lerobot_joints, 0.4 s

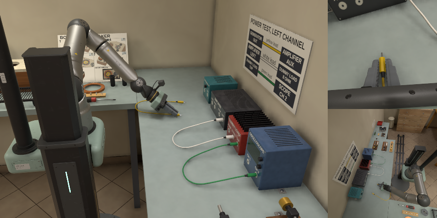R joints -3 65 -54 129 38 -9 -134, 251 -433 16, -25 -76 -60, -95 31 0, 12. Torso joints 503. Camera -948 -229 681, 88 -11 -47, -13 -99 0
{"j1.pos": -3.1, "j2.pos": 64.9, "j3.pos": -54.1, "j4.pos": 128.7, "j5.pos": 38.5, "j6.pos": -9.2, "j7.pos": -134.3, "grip.pos": 11, "t1.pos": 503.0}

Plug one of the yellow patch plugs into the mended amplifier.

{"j1.pos": -3.7, "j2.pos": 63.8, "j3.pos": -55.3, "j4.pos": 129.1, "j5.pos": 37.8, "j6.pos": -8.5, "j7.pos": -134.7, "grip.pos": 0, "t1.pos": 503.1}
